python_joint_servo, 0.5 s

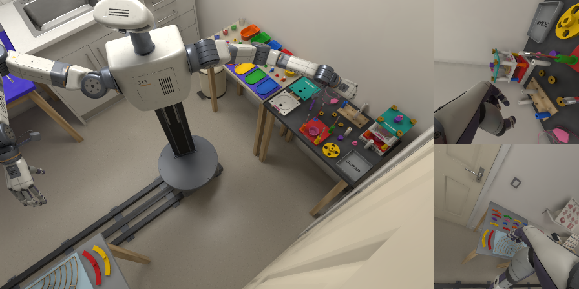R joints 41 123 -41 119 109 -46 8, 390 -488 405, 0 0 -100, 100 0 0, 96, tips 15 -12 123, 21 106 124, 4 106 125, -13 107 122, -28 104 102. L joints -32 53 50 76 28 -44 -16, 263 879 174, -24 60 -76, -90 -44 -6, 13, tips 15 -27 124, 15 -67 126, 6 -43 74, -10 -40 66, -21 -39 60. Torso joints 791. Base. Camera 891 60 1276, -46 9 -88, 30 95 -6
right.servo_j([0.720, 2.144, -0.711, 2.083, 1.899, -0.805, 0.142])
right.gripper.move(0.096)
right.move_thumb(0.015, -0.012, 0.123)
right.move_index(0.021, 0.106, 0.124)
right.move_middle(0.004, 0.106, 0.125)
right.move_ring(-0.013, 0.107, 0.122)
right.move_little(-0.028, 0.104, 0.102)
left.servo_j([-0.553, 0.919, 0.879, 1.321, 0.480, -0.773, -0.275])
left.gripper.move(0.013)
left.move_thumb(0.015, -0.027, 0.124)
left.move_index(0.015, -0.067, 0.126)
left.move_middle(0.006, -0.043, 0.074)
left.move_ring(-0.010, -0.040, 0.066)
left.move_little(-0.021, -0.039, 0.060)
torso.move(0.791)
base.move(0.000, 0.000, 0.000)

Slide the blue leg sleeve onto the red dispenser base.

right.servo_j([0.719, 2.143, -0.711, 2.082, 1.898, -0.805, 0.142])
left.servo_j([-0.357, 0.780, 0.728, 1.101, -0.043, -0.433, -0.229])
left.move_middle(0.006, -0.043, 0.073)
